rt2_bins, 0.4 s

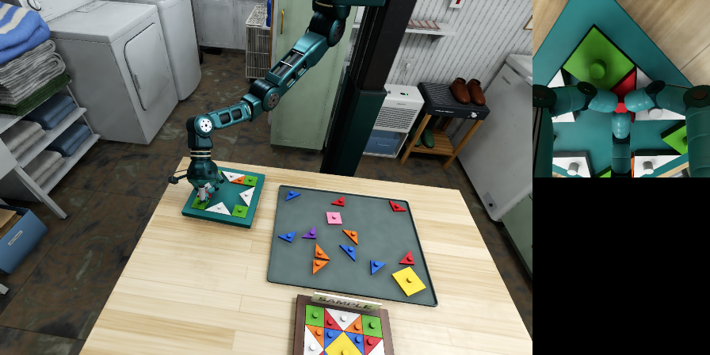R 494 465 31, 0 0 -100, 2 -100 0, 9, tips 0 -13 135, 11 6 136, -11 6 136. Base. Camera 324 1042 732, -4 -69 -73, -100 1 4

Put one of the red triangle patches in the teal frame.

0 130 129 124 128 128 128 255 128 128 128 128 128 128 128 128 128 128 128 128
